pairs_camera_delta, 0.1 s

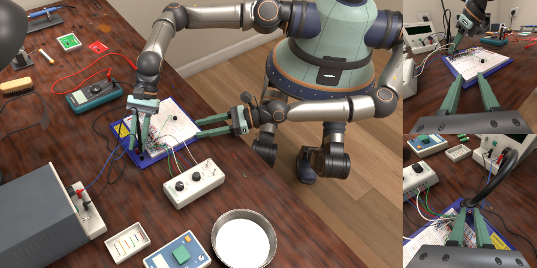R -178 35 983, -17 97 16, -98 -19 11, 18. L -4 -16 1049, -97 20 16, -6 -77 63, 36. Camera 817, 2 -64 -77

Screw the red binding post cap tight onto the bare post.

R: position x=-1 y=+2 z=+1 rotation rx=+0.8 ry=-6.0 rz=-8.9 | L: position x=+1 y=+11 z=+10 rotation rx=+0.6 ry=+1.5 rz=-1.8
